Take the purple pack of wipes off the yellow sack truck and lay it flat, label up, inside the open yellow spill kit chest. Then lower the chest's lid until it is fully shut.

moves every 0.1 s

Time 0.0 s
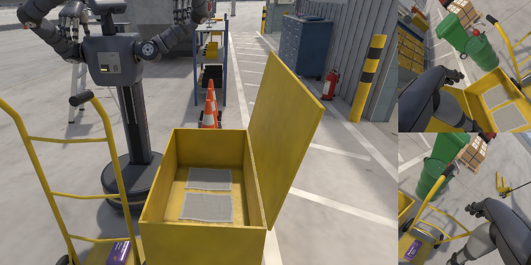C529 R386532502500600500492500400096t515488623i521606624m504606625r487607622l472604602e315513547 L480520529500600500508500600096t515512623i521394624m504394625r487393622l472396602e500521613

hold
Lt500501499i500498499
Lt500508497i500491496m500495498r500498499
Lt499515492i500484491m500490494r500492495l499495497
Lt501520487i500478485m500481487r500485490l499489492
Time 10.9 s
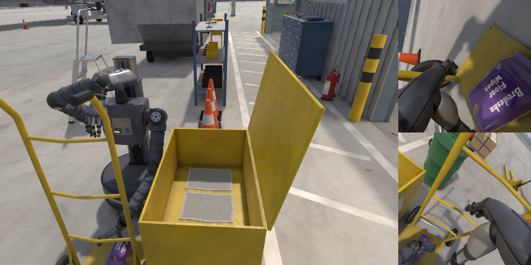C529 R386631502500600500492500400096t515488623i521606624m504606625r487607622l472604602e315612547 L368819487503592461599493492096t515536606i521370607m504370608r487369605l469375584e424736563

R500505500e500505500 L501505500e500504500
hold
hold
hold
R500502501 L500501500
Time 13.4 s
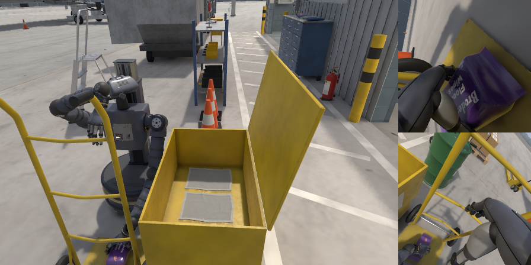C529 R386641502500600500492500400096t515488623i521606624m504606625r487607622l472604602e315623547 L371840493504592461599493493096t515526615i521385619m504384620r488384616l472384593e422747564

Lt500496502i500508504m500506503r500505503l500504503
Lt500496502i500501500m500506503r500504503l500504503
Lt500496503i500499500m500505503r500504503l500504504
Lt500496503m500504503r500505503l500506505
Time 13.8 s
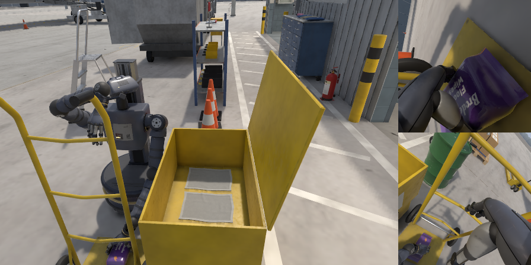C529 R386641502500600500492500400096t515488623i521606624m504606625r487607622l472604602e315623547 L371840493504592461599493493096t515521618i521387620m504391624r488389620l472389597e422747564

Lt500496503m500505502r500506502
Lt500499501m500505501r500506501l500504503
Lt500501499i500501500m500506500r500505501l500506504
Lt500488504i500508503m500502501r500502501
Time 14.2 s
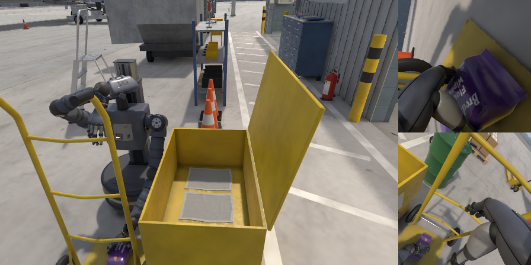C529 R386641502500600500492500400096t515488623i521606624m504606625r487607622l472604602e315623547 L371840493504592461599493493096t515521619i521388621m504395625r488395621l472396602e422747564

Lt500478506i500512504m500504501r500503501
Lt500470506i500515504m500507501r500503501
Lt500473505m500509501r500504501
Li500513504m500511501r500506501
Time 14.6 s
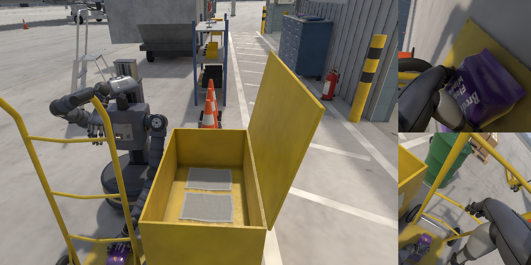C529 R386641502500600500492500400096t515488623i521606624m504606625r487607622l472604602e315623547 L371840492504592461599493493096t515515621i521391621m504392625r487393621l472398604e422747564

Lt500477504r500507502
hold
hold
R500498500 L500500501e502498498
R500495500e500495500 L500497501t498478504i500515505r501507502e502494498
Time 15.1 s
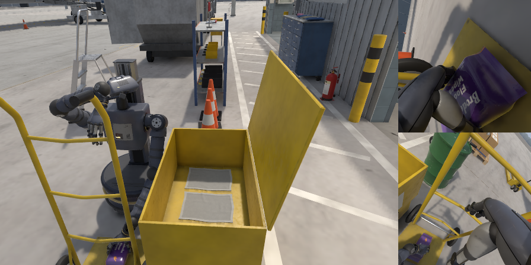C529 R386641502500600500492500400096t515488623i521606624m504606625r487607622l472604602e315623547 L371840492504592461599493493096t516515622i521390621m504392625r487393621l472398604e422747563

R500491500e500490500 L501492501e501490499
R500487500e499486500 L500486500e500486500
R500483501e499483500 L499480499e500483500
R500480501e500480500 L498476499t496478504i500515505r500506502e501481502
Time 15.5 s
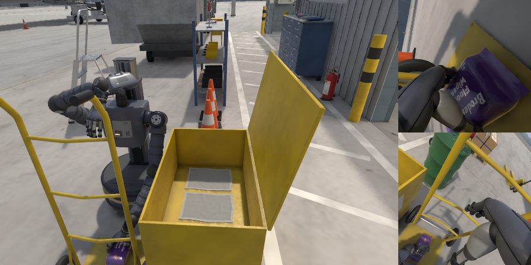C529 R386634502500600500492500400096t515488623i521606624m504606625r487607622l472604602e315617547 L371833493504592461599493493096t515508624i521395624m504396626r488397623l472398604e423741563

R500477501e501478500 L499474500e504481503
R500474500e502477501 L502474501t502476502i500517503m500513499r500500499l501505503e506482504
R500475500e501478501 L500477501t503480501i500514501m500511499r500499499l501509504e502480502
R500501500e498499499 L500501500t502484499i500512500m500509499l500509504e496495497
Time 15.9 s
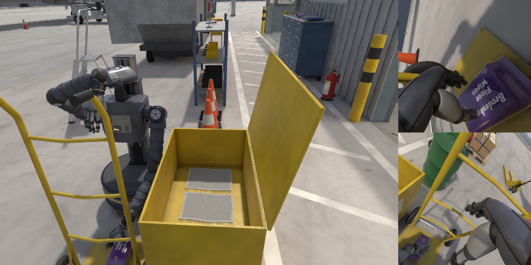C529 R386624503500600500492500400096t515488623i521606624m504606625r487607622l472604602e315608548 L371823493503592460599493493051t516479627i521415627m504413625r488398622l473405607e424733564

Re499511500 Lt501483495i500521496m500516499r500501500l500509503e499509499
Lt501480492i500520496m500520498l500514502
Lt501482493i500518496m500519498l500520501
Lt501488495i500510498m500513498r500501500l500519500
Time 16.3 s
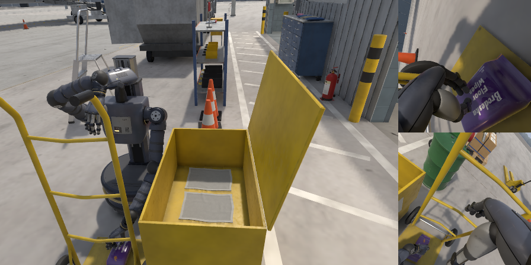C529 R386628503500600500492500400096t515488623i521606624m504606625r487607622l472604602e315610548 L371826493504592461599493493008t517458619i521437623m504434623r488399622l472424610e424735564

Lt501494498i500507499m500508499l500514500
Lt498517506i500493503m500497502r500499499l500503500
Lt498514507i500496503m500500503r500502499l500505500
Lt498510505i500498502m500501502r500503499l500506500
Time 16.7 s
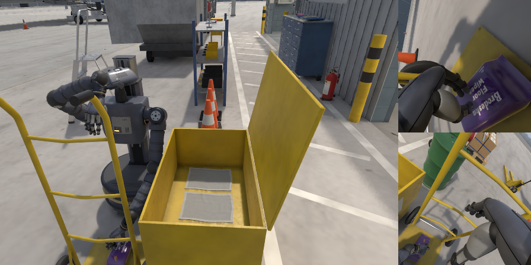C529 R386628502500600500492500400096t515488623i521606624m504606625r487607622l472604602e315610548 L371826493504592461599493493019t515469624i521435625m504436625r488401622l472434610e424735564

Li500504500r500504500
Lt500496500i500505500m500505500r500505500l500506500
Lt500496500i500504500m500505500r500505500l500506500
Lt500496500i500504500m500505500r500505500l500506500
